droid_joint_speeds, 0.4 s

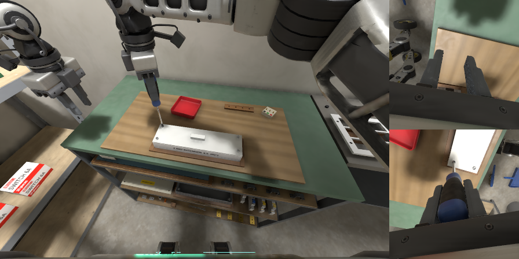R joints 106 -12 -98 56 -71 89 -41, 456 117 207, 0 0 -100, -95 -31 0, 29. L joints 124 61 -127 99 -75 82 111, 440 339 169, 0 0 -100, 98 -19 0, 33. Torso joints 462. Base. Head 0 50. Camera 116 0 450, 64 0 -77, 0 -100 0

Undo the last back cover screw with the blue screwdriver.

[-0.09, -0.01, 0.15, -0.04, -0.16, 0.10, -2.07, 1.00, 0.00, 0.00, 0.00, 0.00, 0.00, 0.00, 0.00, 0.70, 0.000, 0.000, 0.000, 0.000, 0.00, 0.00]
